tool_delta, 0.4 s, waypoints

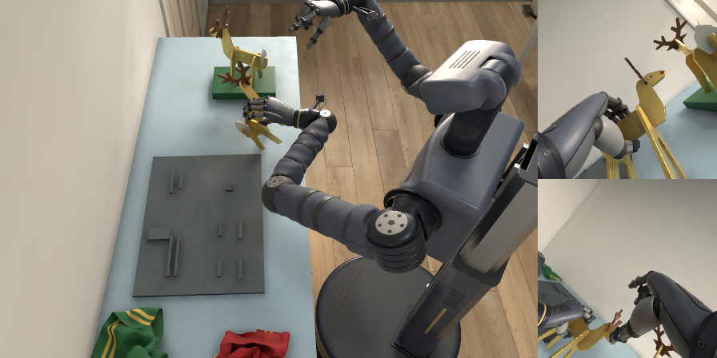R 92 847 1119, -64 63 -45, -54 -78 -32, 62, tips 15 -5 125, 15 100 125, 6 44 74, -10 40 66, -21 39 59. L -47 1043 997, -75 64 19, 61 77 -19, 44, tips 15 -16 124, 20 -75 125, 4 -75 125, -12 -74 122, -28 -70 109. Base. Camera 1153, 0 81 59, 100 0 0

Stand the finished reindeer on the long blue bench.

R500500500500500500499t500500500i500500500m500500500r500500500l500500499 L501518475533498501485t501472493i500515497m500507498r501503500l500500500
